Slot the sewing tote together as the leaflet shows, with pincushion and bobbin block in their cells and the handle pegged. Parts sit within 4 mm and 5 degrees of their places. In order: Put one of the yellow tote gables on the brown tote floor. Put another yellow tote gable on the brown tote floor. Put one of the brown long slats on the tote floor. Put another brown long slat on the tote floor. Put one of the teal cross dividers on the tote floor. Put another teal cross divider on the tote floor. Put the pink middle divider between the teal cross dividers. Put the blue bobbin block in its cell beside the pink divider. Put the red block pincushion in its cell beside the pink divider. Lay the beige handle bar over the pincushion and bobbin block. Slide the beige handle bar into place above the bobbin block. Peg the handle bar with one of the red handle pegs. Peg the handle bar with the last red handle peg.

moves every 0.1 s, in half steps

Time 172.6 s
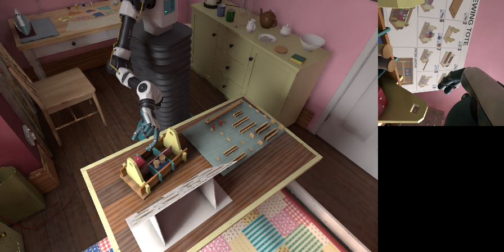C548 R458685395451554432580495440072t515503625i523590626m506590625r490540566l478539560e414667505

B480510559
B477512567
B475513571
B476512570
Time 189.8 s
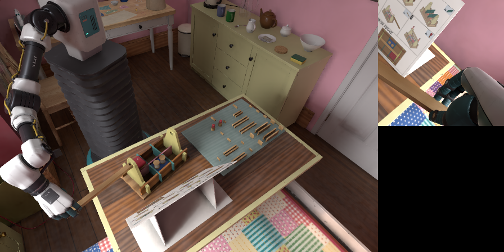C548 R405697333507599512580502441015t517533627i522563627m503562627r490540566l479539560e345649411

R540496551
R540496551
R540496551
R541496549
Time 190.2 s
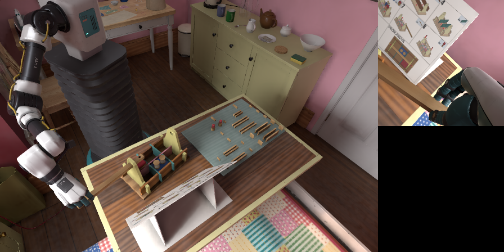C548 R413697342507599512580501440015t517533627i522563627m503561627r490540566l479539560e343654415

R541496549
R541496549
R540496548
R540496548
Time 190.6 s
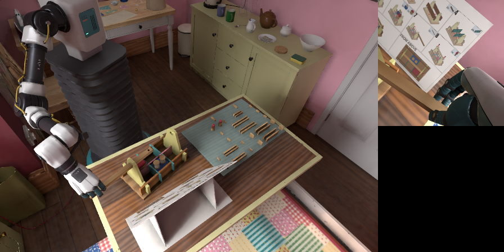C548 R420697350507599512580502440015t517533627i522563627m503561627r490540566l479539560e345659419

R540496548
R541496549
R541496549
R540496548
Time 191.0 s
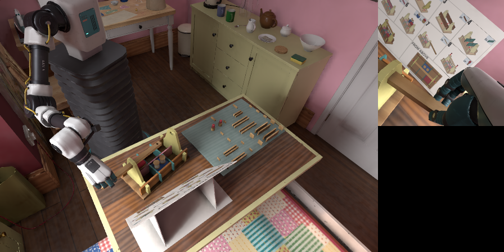C548 R429697360507599512580502440015t517533627i522563627m503561627r490540566l479539560e349664423

R541496549
R540496548
R535496543
R526496533
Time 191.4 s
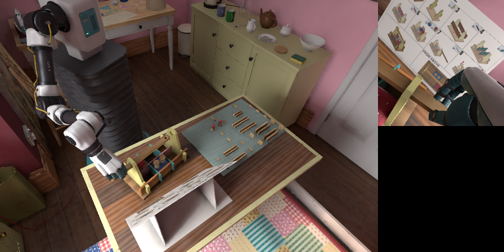C548 R437697368507599512580502440015t517533627i522563627m503561627r490540566l479539560e356669429

R515496519
R505496509
hold
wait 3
R500496503
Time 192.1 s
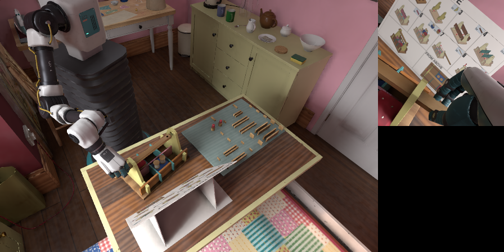C548 R438697370507599512580502441015t517533627i522563627m503561627r490540566l479539560e358670430

R501498501
hold
hold
hold
R501492507
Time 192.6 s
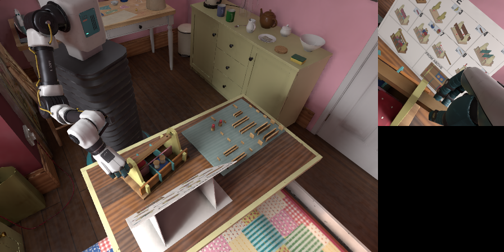C548 R438697370507599512580502441015t517533627i522563627m503561627r490540566l479539560e358670430

R503492509499498499500
R503492509
hold
hold
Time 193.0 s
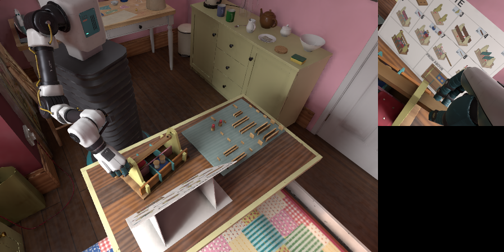C548 R439697370507599512581501441015t517533627i522563627m503561627r490540566l479539560e358671431

hold
R499496501504500496500
R499496501507500493500
hold
